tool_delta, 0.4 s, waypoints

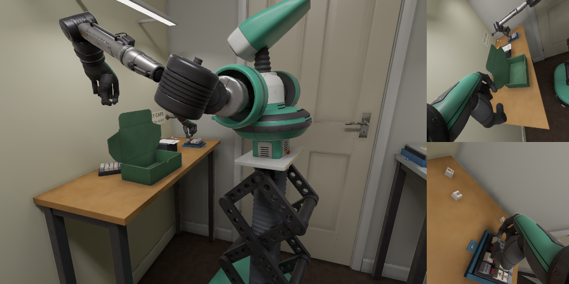R -152 354 1424, 19 98 -8, 36 1 93, 4, tips 18 33 106, 19 59 109, 6 45 62, -10 43 56, -22 42 51. L -307 66 665, -1 100 0, 11 1 -99, 16, tips 17 -25 107, 17 -69 108, 7 -43 74, -10 -40 66, -21 -39 60. Base. Camera 392, 0 26 97, 100 0 0

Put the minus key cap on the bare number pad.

R501500504500500500496t500501499i500498499m500500500r500500500l501500500 L500500500500500500499t500500500i499500500m500500500r500500500l500500499 B500500500
